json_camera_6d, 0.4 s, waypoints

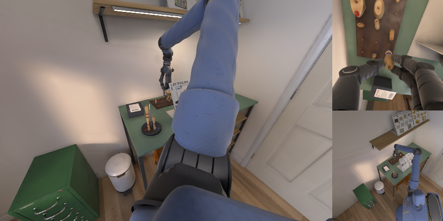R -18 -202 957, -12 89 43, 60 41 -68, 13, tips 0 -18 175, 15 17 178, -15 18 178. Base. Head -72 32. Camera 519, 0 -84 -54
{"arm": {"position": [-0.018, -0.202, 0.957], "rotation": [0.791, -0.176, 0.586, 0.600, 0.414, -0.685], "gripper": 0.013, "thumb": [0.000, -0.018, 0.175], "index": [0.015, 0.017, 0.178], "middle": [-0.015, 0.018, 0.178]}, "base": [0.000, 0.000, 0.000], "head": [-1.253, 0.558]}

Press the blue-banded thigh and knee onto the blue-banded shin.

{"arm": {"position": [-0.081, -0.168, 0.869], "rotation": [0.834, -0.136, 0.535, 0.535, 0.435, -0.724], "gripper": 0.000, "thumb": [0.000, -0.002, 0.169], "index": [0.015, 0.003, 0.172], "middle": [-0.015, 0.004, 0.173]}, "base": [0.000, 0.000, 0.000], "head": [-1.252, 0.558]}
